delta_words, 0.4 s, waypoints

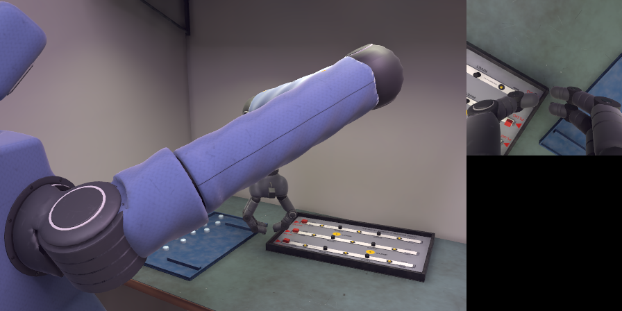R 87 569 1262, 1 100 -1, -100 1 1, 17, tips 0 -21 159, 15 19 160, -15 19 160. Base. Camera 635, -1 26 97, 100 3 0

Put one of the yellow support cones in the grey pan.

R left 147 away 21 ccw 11 open 1t500500501i500500500m500499500 B500500500
